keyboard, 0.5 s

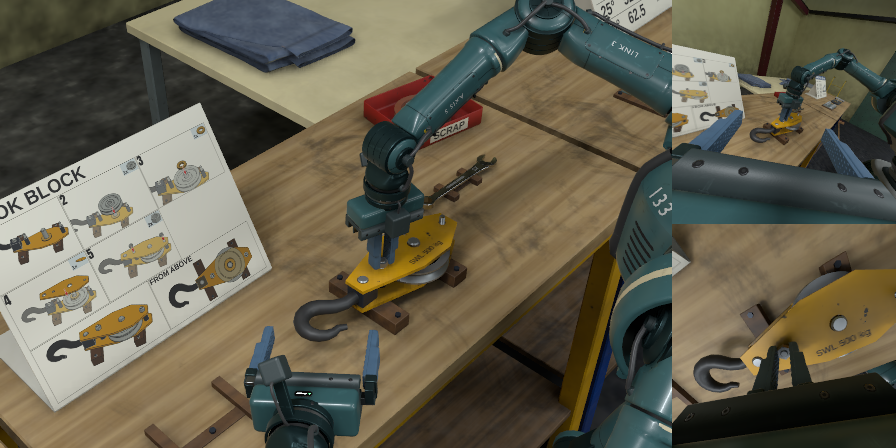R 70 908 1034, -2 100 1, 86 1 51, 16. L -19 735 693, 13 7 99, 99 -8 -12, 110. Base. Camera 996, 0 63 78, 100 0 0

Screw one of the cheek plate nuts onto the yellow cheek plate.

R> a2 r1 k1 e61 x16
